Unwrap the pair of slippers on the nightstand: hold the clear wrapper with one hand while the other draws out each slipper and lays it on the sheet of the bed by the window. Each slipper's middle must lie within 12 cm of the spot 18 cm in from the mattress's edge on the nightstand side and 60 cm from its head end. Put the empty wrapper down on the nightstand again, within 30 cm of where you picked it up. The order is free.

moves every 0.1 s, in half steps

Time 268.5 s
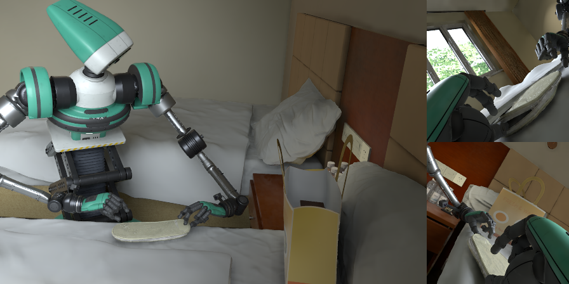C519 R428686591573568509569428494023t511521625i520573626m506544571r490541565l479539558e301637586 L488692589433557453547582533028t515460624i524406626m506430626r490460566l479461559e486645670

R537466490493500521500t502492499i498508499r500500501 L494494501i500504500
R550474486495500521500i497502499l500500501 L494494499t500503500i500506500
R558482485495500521500t502499500 L496494499i500506500
R562486482493500521500t501500500i498500500e559522475 L496494499t500503500i500505500
R562486482493500521500t501500500e565516465 L494492499t500503500i500506500
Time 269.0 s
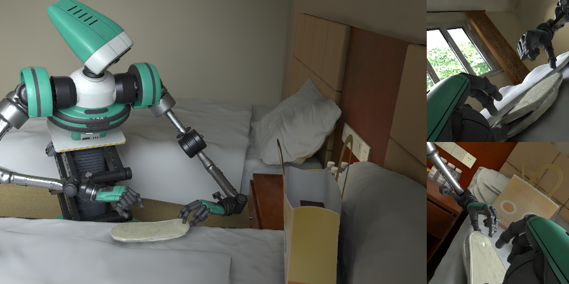C519 R441680588558581505581442498034t513513625i517580625m506544574r490541566l479539560e310641583 L487691589433557453547582533027t515463624i524414625m506430626r490460566l479461559e486646672

R562486484493500521500 L494492499t500503500i500506500
R560486484495500519500t501500500 L496492501t500503500i500505500
R552486486495500517500i499500501e567494463 L498494500t500503500i500505500
R543490489494500515500e559486464 Lt501503500i500505500
R527494494496500511500i499499500e539490478 Lt501503500i500505500
